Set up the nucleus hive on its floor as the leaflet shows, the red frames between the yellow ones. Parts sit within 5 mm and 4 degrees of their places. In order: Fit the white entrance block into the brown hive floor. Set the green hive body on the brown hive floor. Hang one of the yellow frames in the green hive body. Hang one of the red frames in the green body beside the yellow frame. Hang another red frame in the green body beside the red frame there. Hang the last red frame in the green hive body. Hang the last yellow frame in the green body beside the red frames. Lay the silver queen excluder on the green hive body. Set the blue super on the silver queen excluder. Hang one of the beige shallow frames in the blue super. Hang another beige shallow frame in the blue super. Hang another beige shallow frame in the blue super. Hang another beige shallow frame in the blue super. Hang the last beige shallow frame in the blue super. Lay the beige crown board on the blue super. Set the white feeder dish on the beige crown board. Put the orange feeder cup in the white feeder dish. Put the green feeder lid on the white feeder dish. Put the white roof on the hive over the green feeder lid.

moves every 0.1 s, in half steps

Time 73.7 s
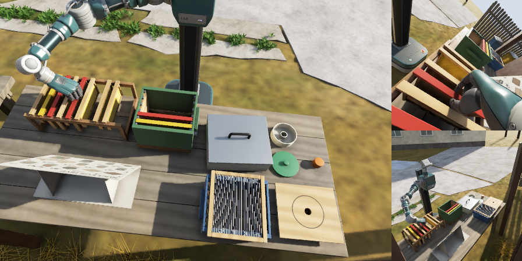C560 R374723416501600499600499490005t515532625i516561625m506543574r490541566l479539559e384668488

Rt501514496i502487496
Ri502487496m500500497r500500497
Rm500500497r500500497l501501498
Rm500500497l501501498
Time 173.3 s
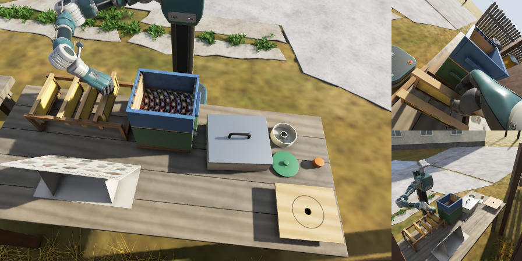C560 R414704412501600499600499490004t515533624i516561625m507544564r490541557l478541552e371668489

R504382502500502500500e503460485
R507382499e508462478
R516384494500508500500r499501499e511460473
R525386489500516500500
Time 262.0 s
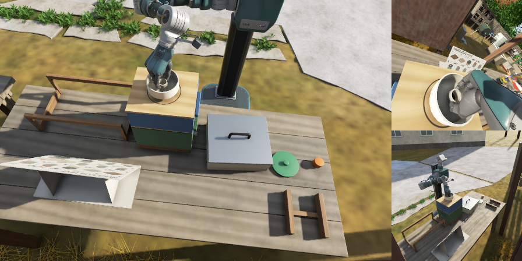C560 R477672398501600500443500418017t515525624i515568625m507545563r490543556l478542550e455650488

R504512502
R504500502
hold
hold
hold
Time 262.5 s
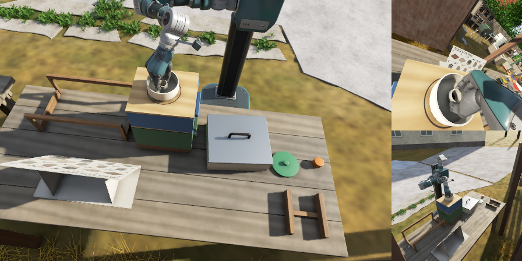C560 R477673397500600500443500418017t515525624i515568625m507545563r490543556l478542550e454650489

hold
R504498502
hold
R504498502
Rt500513497i502486496
hold
R504498502
R504506502
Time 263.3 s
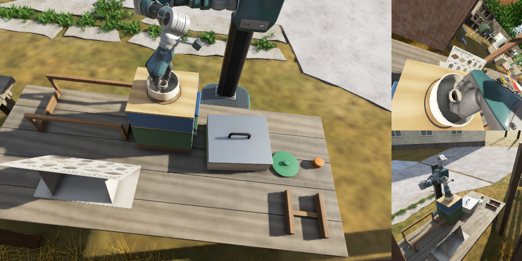C560 R477673397500600500443500418017t514525624i515568625m507545563r490543556l478542550e454650489

R505516503
R504520502
R504516502
R503510500
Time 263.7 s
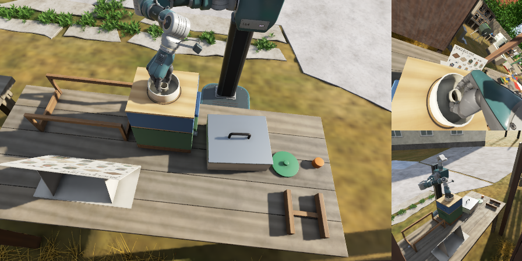C560 R478677397500600500443500418017t514525624i515568625m507545563r490543556l478542550e454651489

R503502503
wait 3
Rt500506499i501493499
Rt501500500i500499500
Rt500499500i500501500
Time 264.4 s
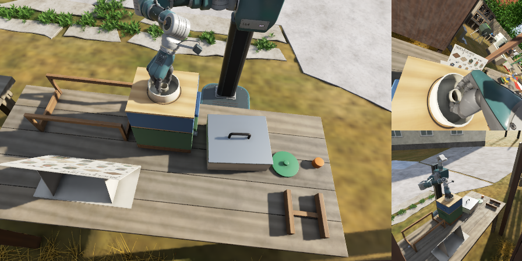C560 R478677397500600500443500418018t515523624i515569626m507545563r490543556l478542550e454651489

Rt500499500i500501500
Rt500498500i500502500
Rt500497500i500503500
Rt500492500i500509500m500499504r500498504l500498503
Rt500488500i500512500m500499506l500499503
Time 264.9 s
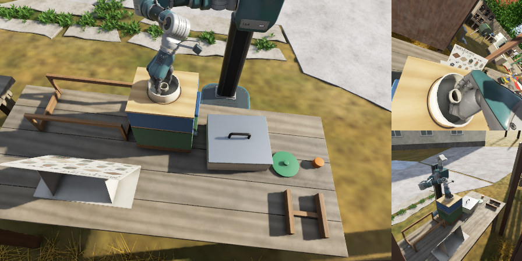C560 R478677397500600500443500418027t515518624i514575626m507544565r490542558l478541552e454651489

Rt500490500r500498507l501498506
Rm500500506l500499503
Rm500500506
Rr500500502l500500502
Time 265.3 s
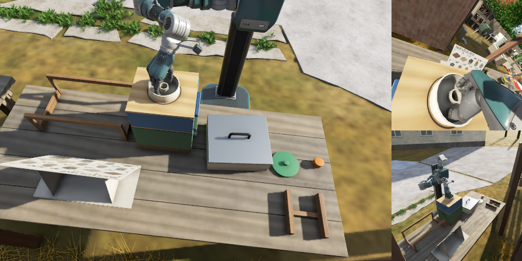C560 R478677397500600500443500418038t514510624i514583626m507544573r490541563l478540556e454651489

R501486502r500500502
R501464502r500500502
R503438500r500500502l500500502
R504416502
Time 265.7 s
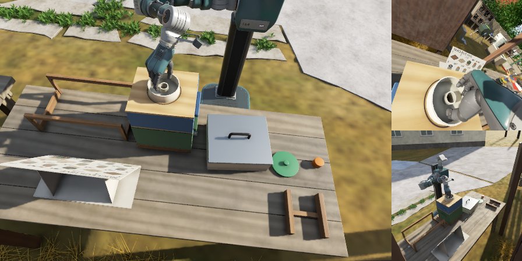C560 R478669397500600499443500418039t515510624i514583626m507544574r490541566l478540558e455650488

R504412502
R503428503l501499501e511468483
R503454503
hold
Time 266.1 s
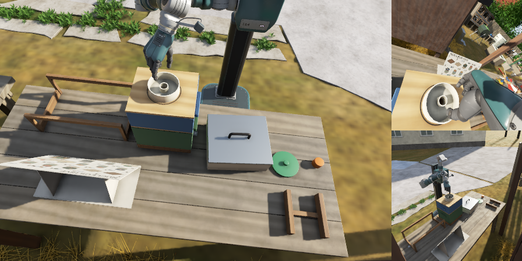C560 R478656398500600499443500418039t515510624i514583626m507544574r490541566l479539560e457644485

hold
hold
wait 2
B500500501
B501505507
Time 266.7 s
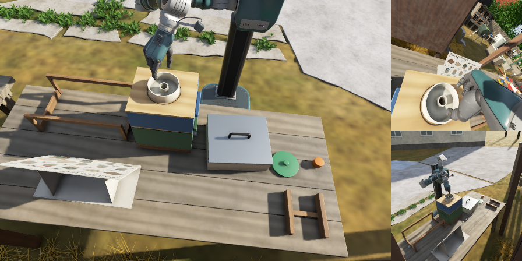C560 R478656397500600500443500418039t515510624i514583626m507544574r490541566l479539560e457644484

B501514519
B501525533
R512496498 B501535547
B501544559
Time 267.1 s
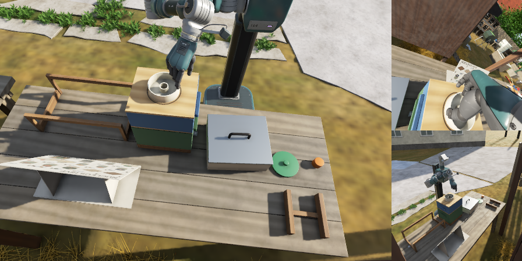C560 R502656387500600500452500412039t515510624i514583626m507544574r490541566l479539560e469644473

B501551568
B501555574
B500558578
B500559581
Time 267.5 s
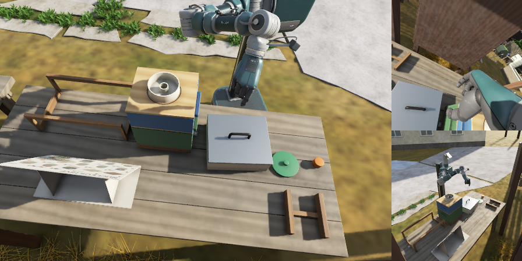C560 R557656372500600500471500404039t515510624i514583626m507544574r490541566l479539560e505644451

B499559580
B500556576
B500551569
B501545561
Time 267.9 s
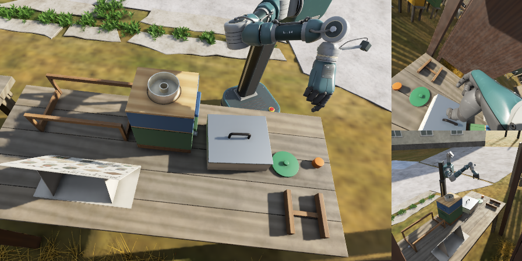C560 R612656371500600500492500400039t515510624i514583626m507544574r490541566l479539560e546644437

B501537550
B501528538
B501517524
B500507511
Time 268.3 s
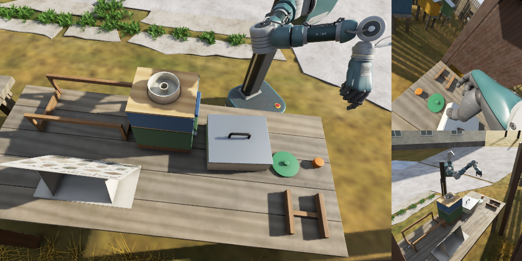C560 R638656374500600500502500400039t515510624i515583626m507544574r490541566l479539560e569644432

hold
hold
hold
hold
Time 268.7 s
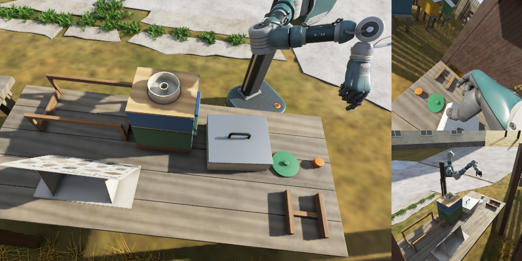C560 R637656374501600500502500400039t515510624i514583626m507544574r490541566l479539560e569644432

hold
hold
hold
hold
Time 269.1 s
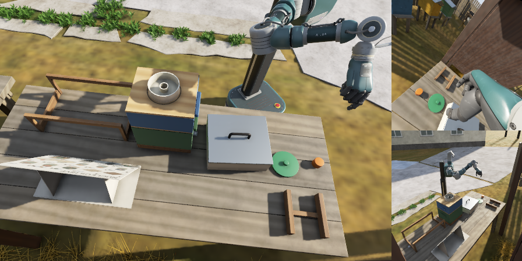C560 R638656374500600500502500400039t515510624i514583626m507544574r490541566l479539560e570644432

R513522494500502500500
R527548483500504500500
R542580470500506500500
R550600463500506500500
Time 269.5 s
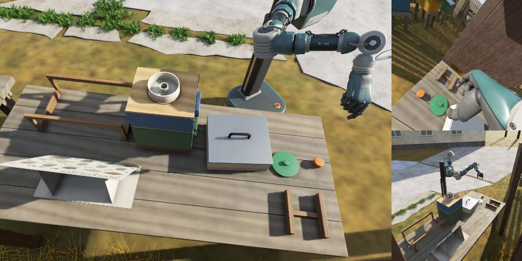C560 R642665370500600500500500400039t515510624i514583626m507544574r490541566l479539560e573646430

R553614461500508500500
R550618463500508500500e537530479
R544622468499508498500
R539624472
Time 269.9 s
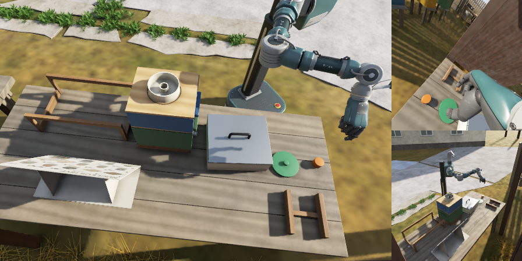C560 R653692361501600501493501400039t515510624i514583626m507544574r490541566l479539560e580653426

R532630476499504498500
R527630480498504501500
R521632485498504501500e534546490
R518632490e527546495
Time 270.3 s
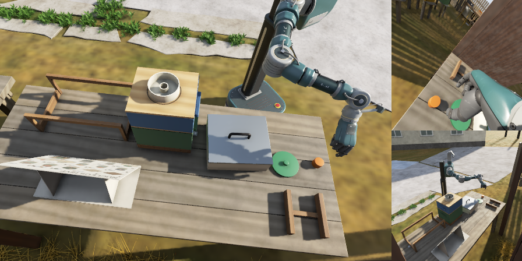C560 R658716357500600501491501400039t515510624i514583626m507544574r490541566l479539560e587663423

R510630494499502498500e524548498
R504624499e521550500
R501600502
R500570503
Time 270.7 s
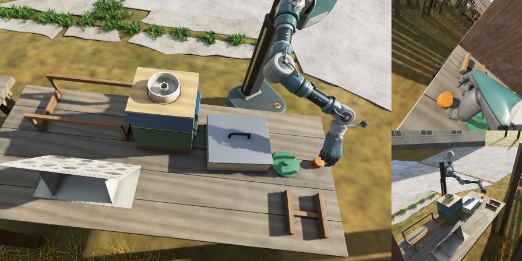C560 R660743356501600501490501400039t515510624i514583626m507544574r490541566l479539560e592672423

R503534503
hold
R500498503
hold
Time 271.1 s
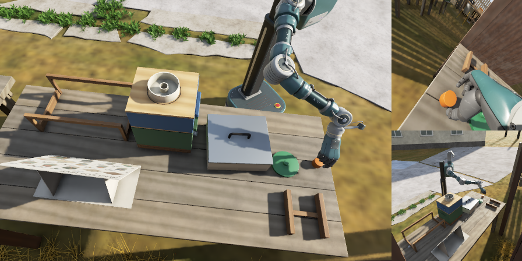C560 R660746356501600500490500400039t515510624i514583626m507544574r490541566l479539560e593675423

hold
hold
R500518503
R498536501
R498544501
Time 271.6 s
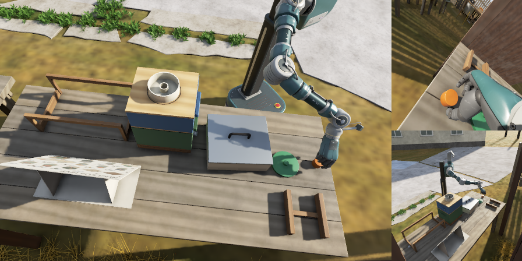C560 R659750356501600501490501400039t515510624i514583626m507544574r490541566l479539560e593676423

R498532501
R501518504
hold
hold
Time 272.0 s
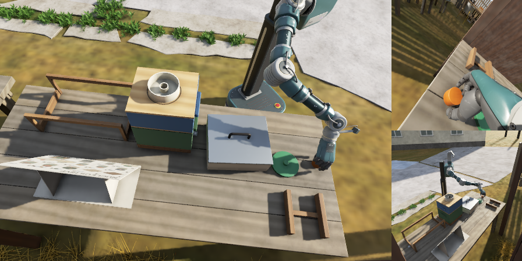C560 R659754356501600500490500400039t515510624i514583626m507544574r490541566l479539560e594679423

hold
hold
hold
R498498501
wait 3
Rt500505500i500495500
Rt500511500i500489500
